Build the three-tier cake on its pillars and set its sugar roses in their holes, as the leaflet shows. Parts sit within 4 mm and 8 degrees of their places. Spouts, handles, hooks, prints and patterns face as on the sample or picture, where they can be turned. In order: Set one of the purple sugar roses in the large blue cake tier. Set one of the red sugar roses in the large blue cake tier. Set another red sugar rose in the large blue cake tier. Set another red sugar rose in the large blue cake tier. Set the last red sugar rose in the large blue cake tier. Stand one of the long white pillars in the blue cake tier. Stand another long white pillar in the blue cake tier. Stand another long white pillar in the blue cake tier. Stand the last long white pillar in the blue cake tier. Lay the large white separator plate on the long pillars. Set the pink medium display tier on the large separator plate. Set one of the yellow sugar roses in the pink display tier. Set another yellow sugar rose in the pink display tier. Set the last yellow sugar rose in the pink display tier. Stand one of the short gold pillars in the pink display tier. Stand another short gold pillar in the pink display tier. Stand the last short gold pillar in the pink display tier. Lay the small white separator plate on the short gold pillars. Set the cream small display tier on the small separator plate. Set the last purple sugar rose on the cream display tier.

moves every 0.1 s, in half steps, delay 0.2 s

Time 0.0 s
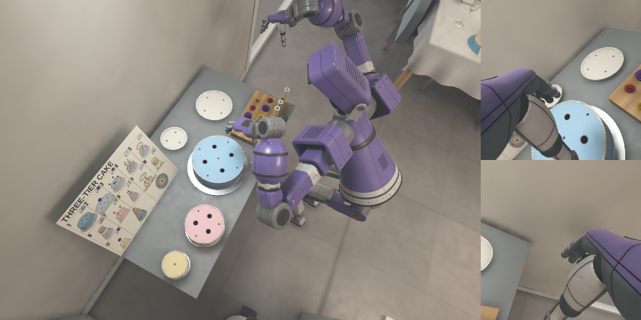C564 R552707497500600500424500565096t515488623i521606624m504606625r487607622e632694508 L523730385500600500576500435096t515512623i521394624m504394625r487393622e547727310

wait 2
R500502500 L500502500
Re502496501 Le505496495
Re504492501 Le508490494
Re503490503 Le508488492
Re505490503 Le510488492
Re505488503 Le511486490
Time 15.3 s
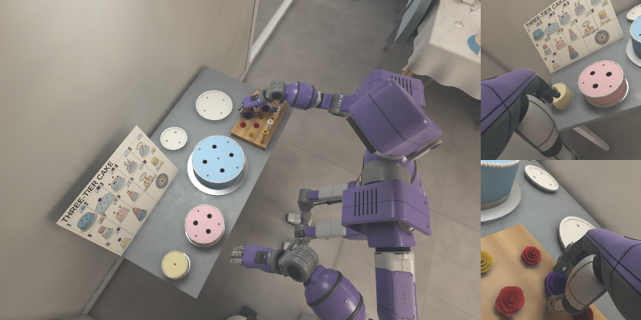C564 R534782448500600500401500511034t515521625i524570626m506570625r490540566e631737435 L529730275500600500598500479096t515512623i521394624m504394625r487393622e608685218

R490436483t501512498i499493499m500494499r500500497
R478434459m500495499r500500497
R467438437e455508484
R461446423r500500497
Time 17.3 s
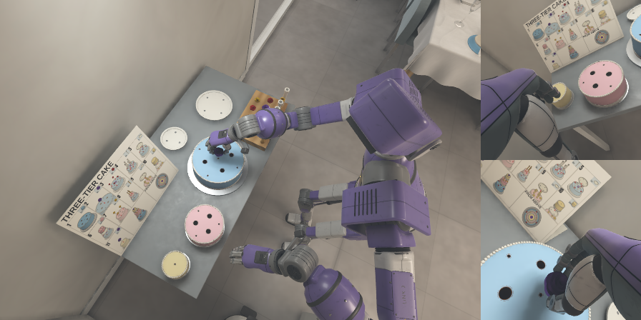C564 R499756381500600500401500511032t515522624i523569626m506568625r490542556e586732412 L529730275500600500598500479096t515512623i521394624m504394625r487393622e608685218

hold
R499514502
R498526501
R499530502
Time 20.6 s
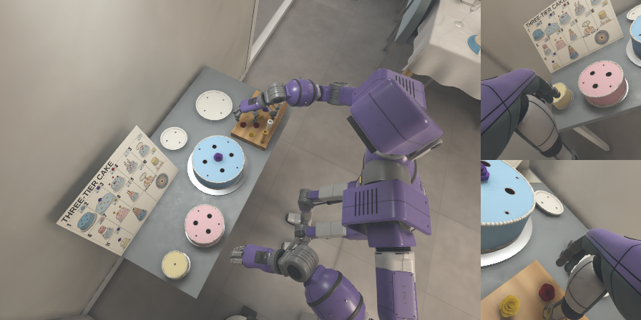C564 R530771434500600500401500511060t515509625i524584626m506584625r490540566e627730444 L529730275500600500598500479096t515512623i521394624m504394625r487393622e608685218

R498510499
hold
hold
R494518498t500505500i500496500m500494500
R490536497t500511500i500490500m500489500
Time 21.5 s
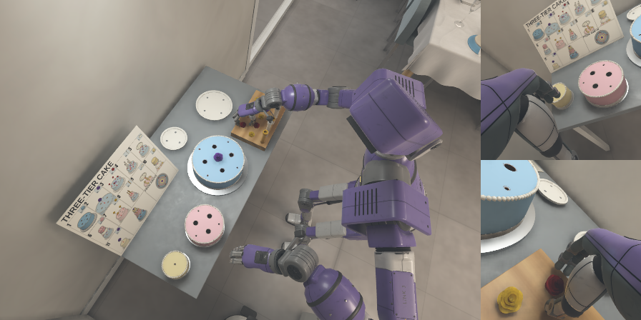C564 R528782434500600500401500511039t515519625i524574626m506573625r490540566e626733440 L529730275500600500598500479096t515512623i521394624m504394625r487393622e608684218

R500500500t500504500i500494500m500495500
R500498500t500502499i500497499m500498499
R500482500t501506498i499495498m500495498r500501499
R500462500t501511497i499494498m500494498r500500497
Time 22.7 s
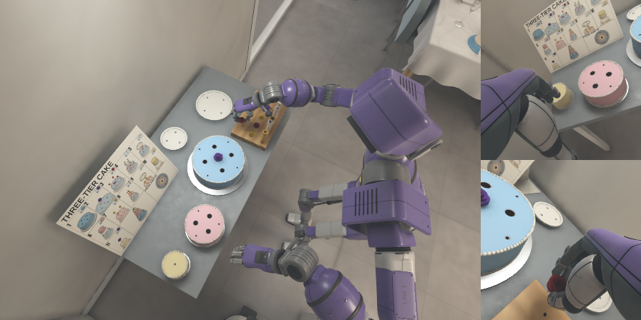C564 R521759423500600500401500511023t515526624i524564626m506564625r490540559e613731439 L529730275500600500598500479096t515512623i521394624m504394625r487393622e608684218

R453472411
R454476409r500501499
R454482409
R452486408
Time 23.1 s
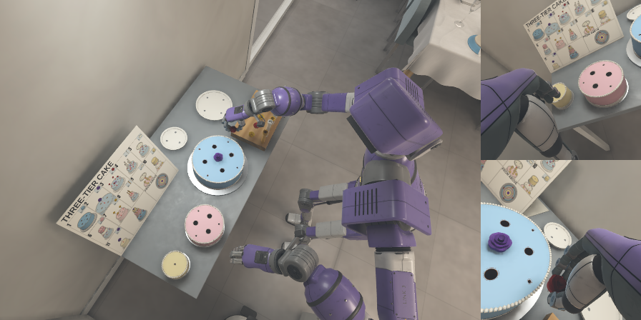C564 R511752403500600500401500511023t515526624i524564626m506564625r490541557e597732428 L529730275500600500598500479096t515512623i521394624m504394625r487393622e608684218

R451488406r500501499
R451492406e440482438
R453500407e442470453
R454506409e448470449
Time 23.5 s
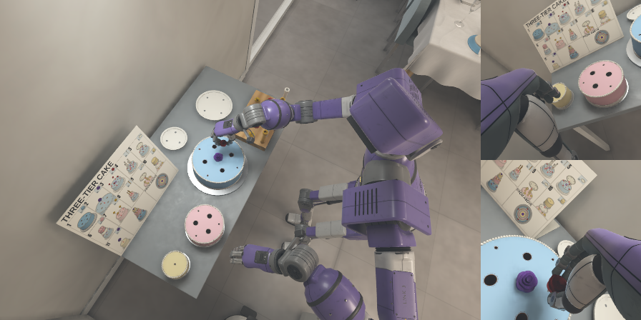C564 R500749384500600500401500511023t515526624i524564626m506564625r490542556e583730414 L529730275500600500598500479096t515512623i521394624m504394625r487393622e608685218

R456518416e461478438
R462530426e473488437
R476538452e489498458
R491540481e501506482
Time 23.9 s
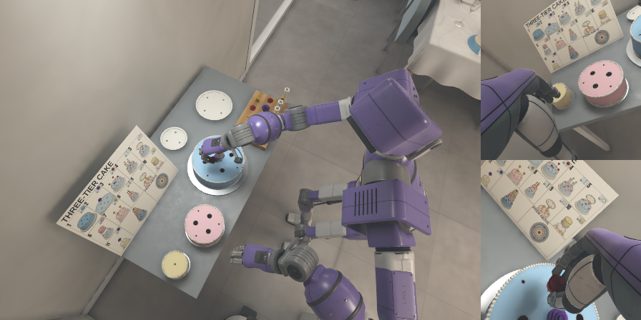C564 R491751365501600500401501511023t515526624i524564626m506564625r490543556e574724401 L529730275500600500598500479096t515512623i521394624m504394625r487393622e608684218

R499526498
R500510500
hold
hold
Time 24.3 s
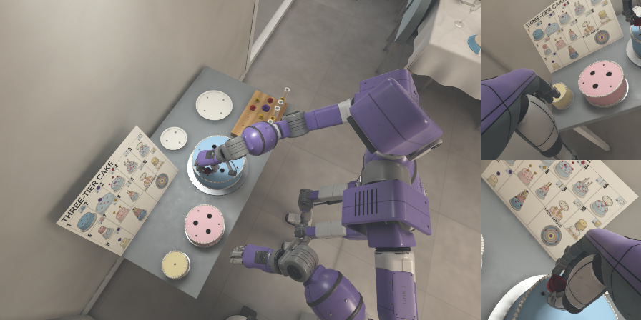C564 R488758360500600500401500511023t515526624i524564626m506564625r490543556e574725399 L529730275500600500598500479096t515512623i521394624m504394625r487393622e608684218

R499508502
R498518501
R499524502
R500526500
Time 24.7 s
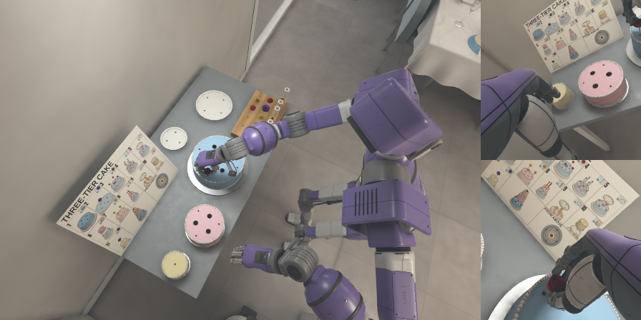C564 R488760360500600500401500511023t515526624i524564626m506564625r490543556e575726399 L529730275500600500598500479096t515512623i521394624m504394625r487393622e608684218

R500530500
R501532498
R500528500
R500520500
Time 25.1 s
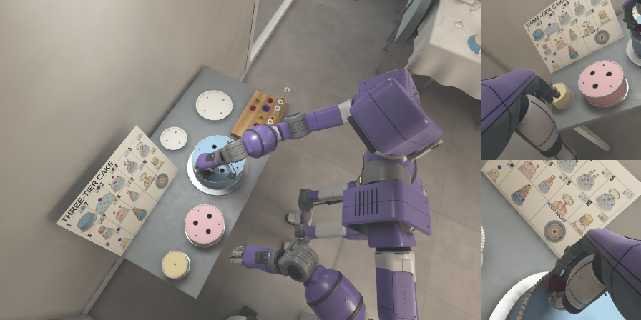C564 R488765360500600500401500511023t515526624i524564625m506564625r490543556e576727398 L530730275500600500598500479096t515512623i521394624m504394625r487393622e608684218

R499512502
hold
hold
hold
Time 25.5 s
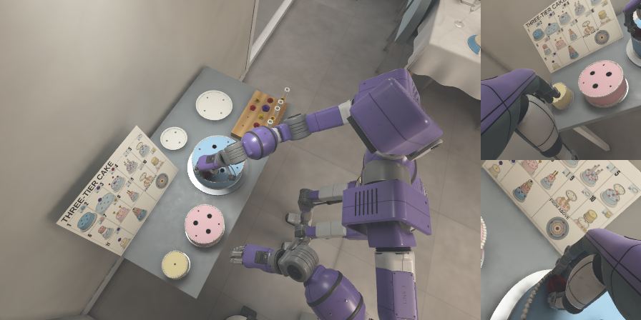C564 R488768360500600500401500511023t515526624i524564625m506564625r490543556e576728398 L529730275500600500598500479096t515512623i521394624m504394625r487393622e608684218

R500502500t501506499i500497499m500497499
R500500500t501500500i500499500m500499500
Rt500499500i500501500m500501500
R500496500t500499500i500502500m500502500
R502478501t500498500i500503500m500503500
R503456505t500497500i500503500m500503500
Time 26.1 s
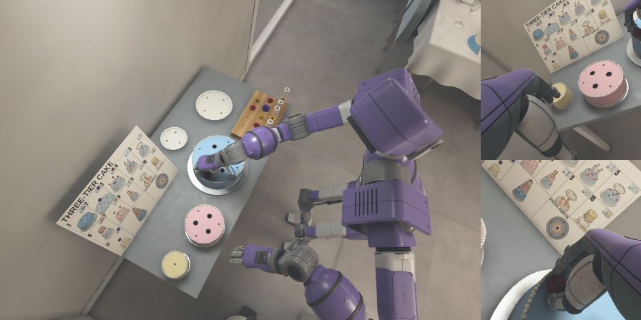C564 R488768360500600500401500511026t515524624i524565626m506565625r490543556e576728398 L529730275500600500598500479096t515512623i521394624m504394625r487393622e608684218

R514448526500502500500t500492500i500510500m500509500r500499504
R528452551500504500500t500488500i500514500m500514500r500498506
R544468576500508500500t500487500i499515500m500515500r500498508e529512568
R552482591501508498500t500493500
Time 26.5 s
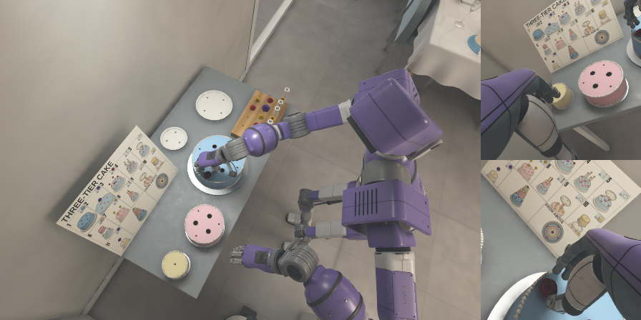C564 R490759364500600500401500512038t515519624i524572626m507572626r490542558e577728403 L529730275500600500598500479096t515512623i521394624m504394625r487393622e608684218

R553494595501508498500t500497500r500500504
R555498596500510500500r500500502
R557502598501512498500
R555506596501510498500
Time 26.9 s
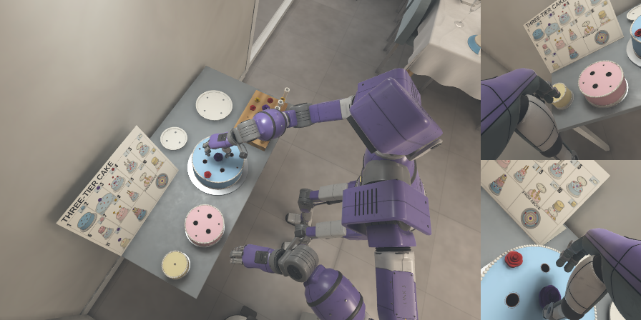C564 R501755383499600500402499518060t515509625i523584626m507584625r490540565e588731419 L529730275500600500598500479096t515512623i521394624m504394625r487393622e608685218

R553508595501510498500
R555510597500512500500
R552510593500510500500e568490562
R553514597501510498500
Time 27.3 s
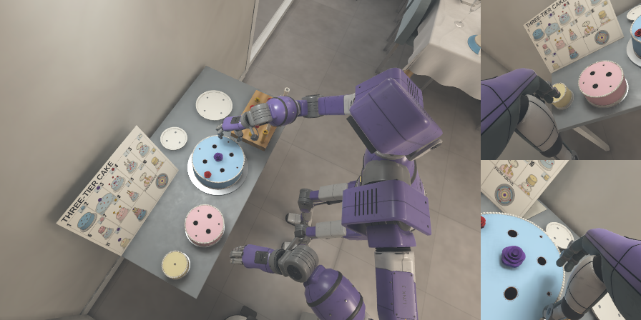C564 R512756401500600500403500525060t515509625i523584626m507584625r490540566e599732429 L529730275500600500598500479096t515512623i521394624m504394625r487393622e608685218

R551514595501510498500
R552516593500512500500
R552518593500510500500
R553520595500510500500
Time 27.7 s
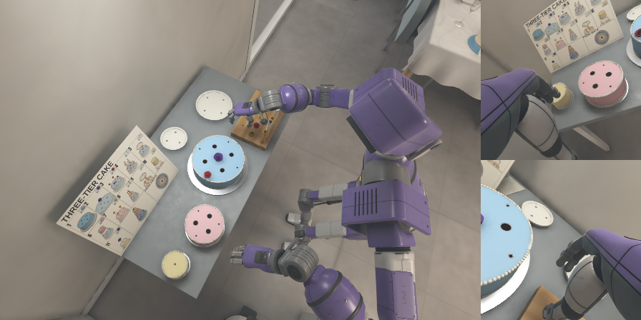C564 R525759424500600500406500534060t515509625i523584626m507584625r490540566e619728444 L529730275500600500598500479096t515512623i521394624m504394625r487393622e608685218

R551524596500510500500
R549530596500510500500
R544538591501508498500
R536546582501508498500
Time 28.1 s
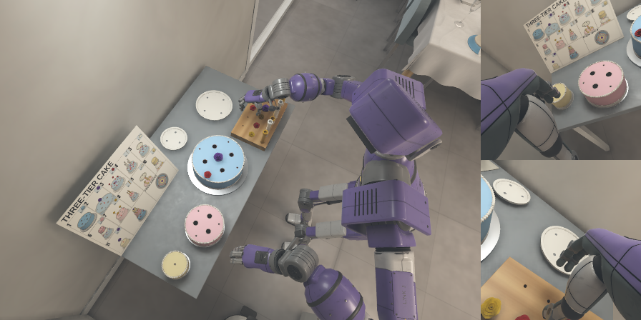C564 R536764445500600500409500541060t515509625i523584626m507584625r490540566e634722452 L529730275500600500598500479096t515512623i521394624m504394625r487393622e608685218

R518548555e520492503
R503544528e503504497
R498526508
hold
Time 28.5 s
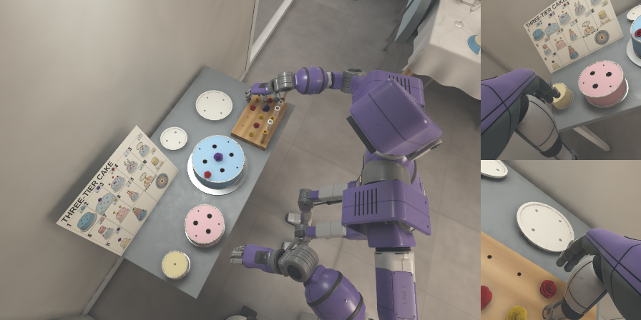C564 R542773460500600500410500544060t515509625i523584626m507584625r490540566e639719453 L529730275500600500598500479096t515512623i521394624m504394625r487393622e608685218

R500500500
hold
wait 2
R494520498t500505500i500495500m500494500
R490538499t500511500i500490500m500489500
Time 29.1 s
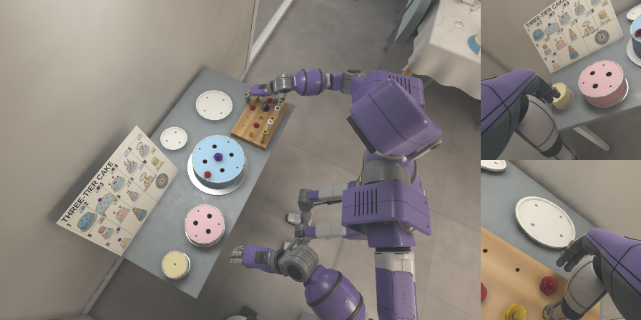C564 R542776460500600500411500545060t515509625i523584626m507584625r490540566e639720453 L529730275500600500598500479096t515512623i521394624m504394625r487393622e608685218

R489538501t500512500i500488500m500488500
R491526504t500511500i500488500m500487500
R498514501t500510500i500487500m500488500
R500504500t500510500i500494500m500494500
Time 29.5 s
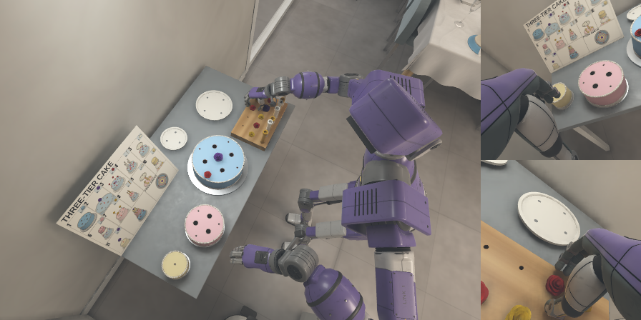C564 R540782460501600500410501545038t515520625i523573626m507573626r490540566e636724450 L529730275500600500598500479096t515512623i521394624m504394625r487393622e608685218

Rt500504500i500495500m500496500
R500498500t500502499i500498499m500497499
R499482502t501506498i500496499m500495498r500500498
R498462499t501511497i499494498m499493497r500500497
